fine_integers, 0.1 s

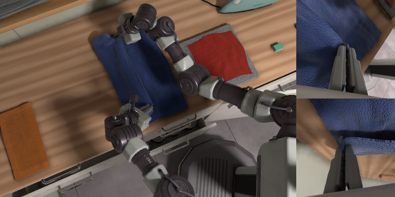R 687 -529 52, 56 0 -83, -44 84 -30, 4. L 500 -247 50, -46 -56 -69, -86 46 20, 4. Camera 479 5 1097, 3 -26 -96, -99 -13 0
68671,-52909,5187,-7175,24542,-2221,385,49979,-24692,5017,12960,-19617,2958,373

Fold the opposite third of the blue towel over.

68701,-52963,5206,-7176,24466,-2329,4400,49907,-24734,5000,12960,-19617,2937,4387
